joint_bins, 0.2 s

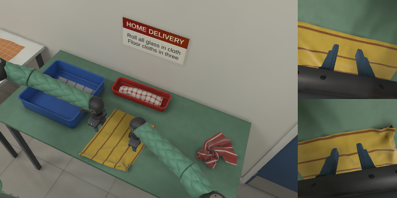R joints 90 49 -103 114 84 -78 -25, 694 -198 927, 0 0 -100, -100 -2 0, 41. L joints 91 34 -105 111 85 -76 -11, 691 51 926, 0 0 -100, 100 2 0, 39. Torso joints 713. Camera 115 -472 2140, 58 24 -78, 47 -88 8

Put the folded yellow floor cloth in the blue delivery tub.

126 120 128 108 131 130 115 94 127 121 127 108 133 130 116 89 128
